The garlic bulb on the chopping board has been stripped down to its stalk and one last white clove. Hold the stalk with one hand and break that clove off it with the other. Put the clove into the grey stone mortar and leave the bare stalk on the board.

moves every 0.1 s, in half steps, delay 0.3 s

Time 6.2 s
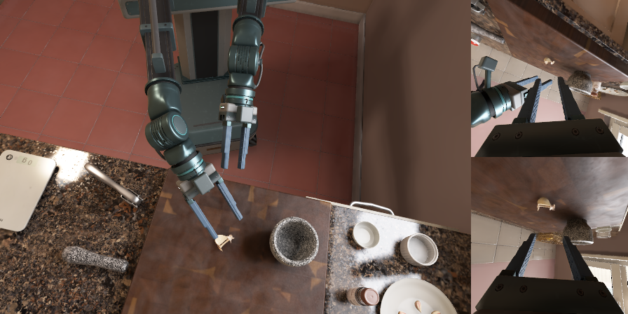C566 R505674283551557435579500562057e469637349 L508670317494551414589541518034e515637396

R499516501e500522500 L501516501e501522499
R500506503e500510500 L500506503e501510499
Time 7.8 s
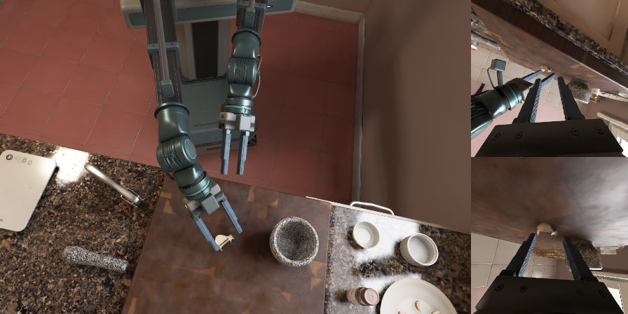C566 R506690278545568442579500561057e473647340 L508679317494549413589541517034e515647397

hold
hold
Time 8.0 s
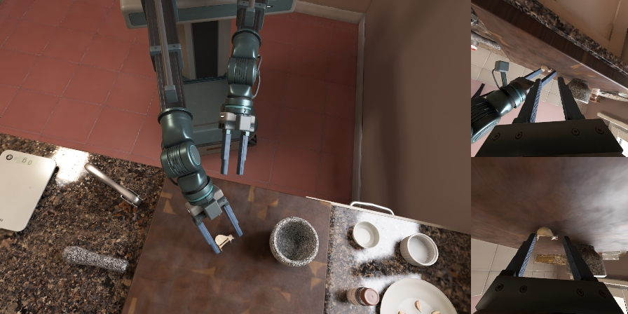C566 R506693278542572445580500561057e475647338 L508679317494549413589541517034e515647397

hold
R501498501500500500460
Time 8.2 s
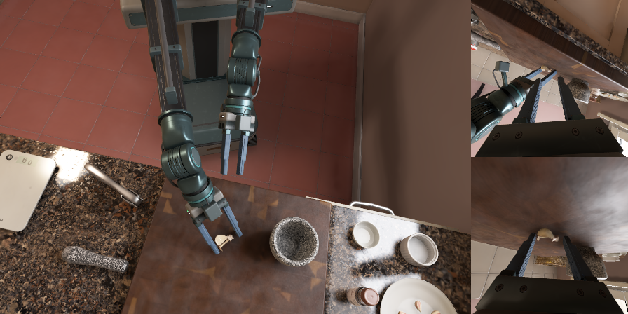C566 R506693277541573446580500561057e475647337 L508679317494549413589541517034e515647397

R501498501500500500460
R501498501500500500460
hold
R501498501500500500460
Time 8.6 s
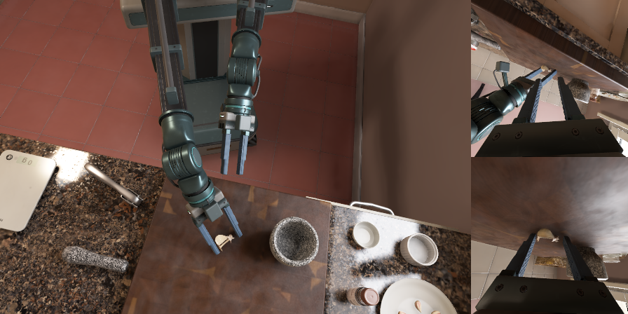C566 R506693277541573446580501560057e475647337 L508678317494549413589541517034e515647397

R501498499500500500490
R501498499500500500490
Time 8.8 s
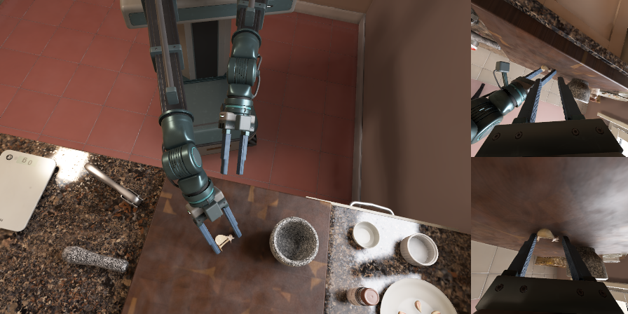C566 R506693277541573446580501560046e475647337 L508678317494549413589541517034e515647397

R501498499500500500490
hold
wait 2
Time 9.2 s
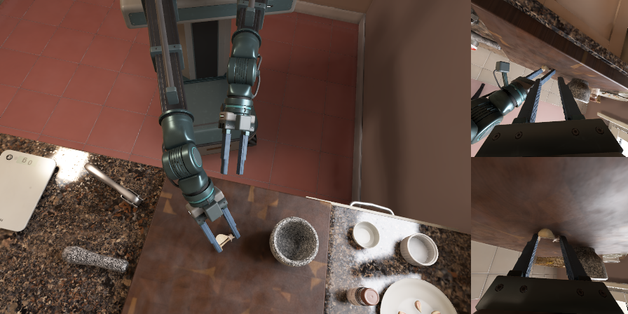C566 R506693278541573446580501560044e475647337 L508678317494549413589541517034e515647397

hold
R500488500496502493500 L500498494
R500478500495504486500 L497498489
R501474501498506477500 L495496480
R500472503504510472500 L494494473497498500500
R499474501509512469500 L495494469
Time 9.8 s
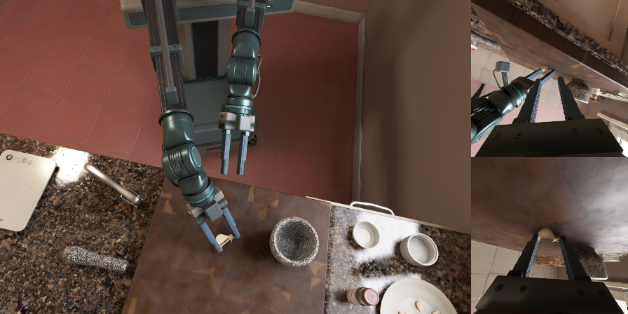C566 R506692277543571444580499560044e474647338 L508679316494549413589541517034e514647395

R500478503512512469500 L494494470500498500500
R501482501516512471500 L494496470500498500500
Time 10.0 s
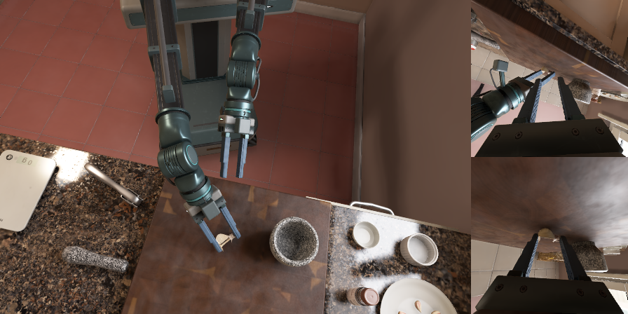C566 R506691277546568443581494558044e473647338 L507679315494549413589541517034e514647394

R500484500518510472500 L494496470500498500500
R500486500519510474500 L495494472
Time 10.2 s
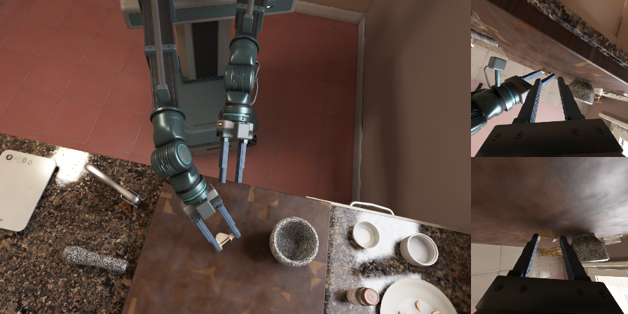C566 R506688277551565443582482554044e470647338 L507678311494549413589541518034e513647391

R500488503520510475500 L495494474500498500500
R500490503522510477500 L498494477
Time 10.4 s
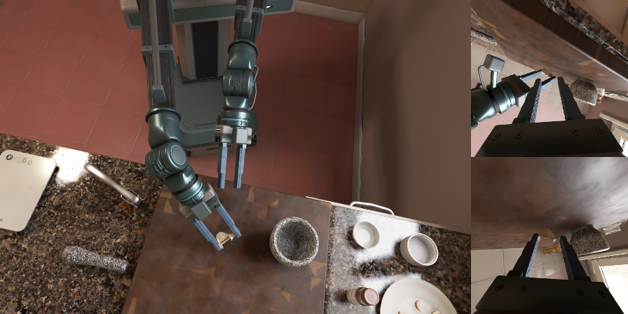C566 R506687277555562445582470549044e468647338 L506678307495549413589541518034e512647387

R500490503525508477500 L496494479500498500500
R501492501526508478500 L498496480
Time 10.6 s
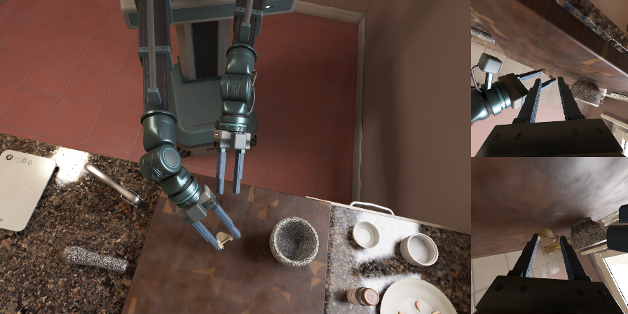C566 R506685277560560447580456541044e464647335 L505678303496548413589541519034e511647383

R501492501525510479500 L496496482
R501492501526510481500 L496494482499498501500
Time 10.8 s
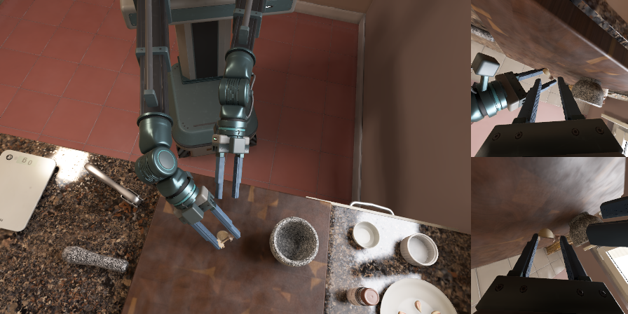C566 R506685277563559450578448536044e464647335 L505678301496548413589542519034e511647381

R500492503527508480500 L496494482
R499492501529508481500 L496496482
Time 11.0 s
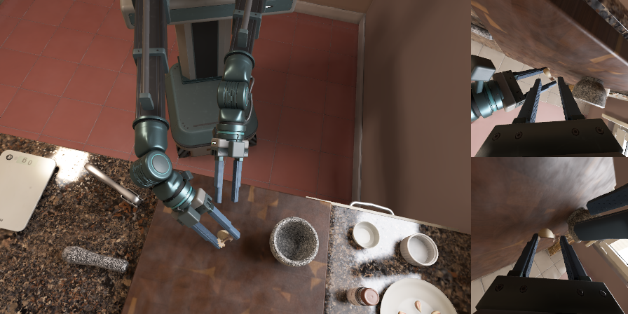C566 R506684277566559453574439528044e462647332 L504678299497548413589541520034e510647379

R499492501527508482500 L498496483
R501494501529508484500 L498496483499498499500
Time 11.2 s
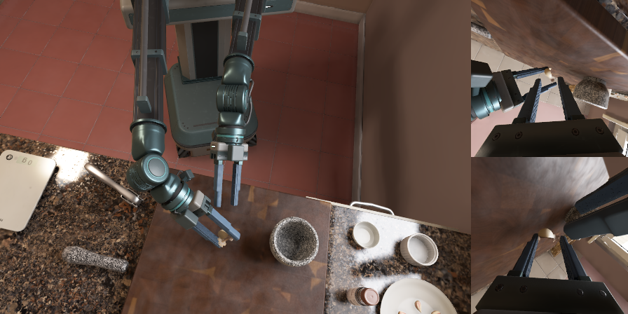C566 R506684277570558457569429516044e460647329 L504678296497548412588542520034e509647376

R503494503529508484500 L498496483
R500494503529508487500 L496496484
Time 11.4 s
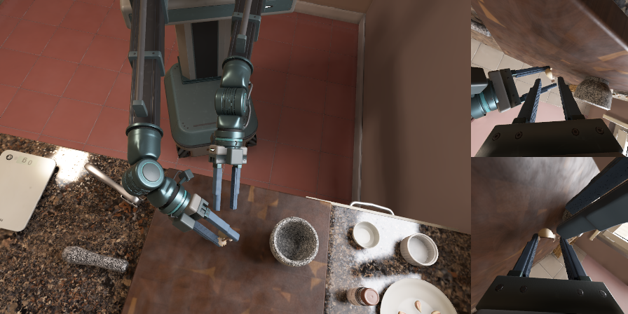C566 R506684277572557461565424509044e459647328 L504678294497548412588542520034e509647375

R500494503527508488500 L498496486
R501494501519506491500 L496496490
